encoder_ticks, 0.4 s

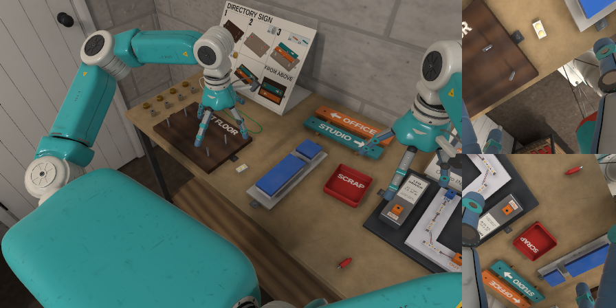R joints 141 75 -113 88 -52 98 124, 447 -329 256, 0 0 -100, 0 100 0, 126, tips 0 -73 123, 95 0 110, 0 72 123, -95 0 110. L joints 116 46 -72 96 -62 98 -12, 411 83 193, 0 0 -100, 0 -100 0, 126, tips 0 73 123, 96 0 108, 0 -73 123, -96 0 108. Torso joints 316. Base. Camera -33 -296 704, 53 43 -73, 58 -81 -5
3651,2899,763,3055,1458,3166,3463,126,0,-73,123,95,0,110,0,72,123,-95,0,110,3372,2571,1228,3135,1340,3166,1909,126,0,73,123,96,0,108,0,-73,123,-96,0,108,316,0,0,2048

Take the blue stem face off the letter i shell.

3618,2914,787,3111,1440,3133,3348,108,0,-60,123,97,0,108,0,60,123,-96,0,109,3371,2527,1223,3098,1325,3159,1895,108,0,60,123,96,0,108,0,-60,123,-96,0,108,316,1,0,2048
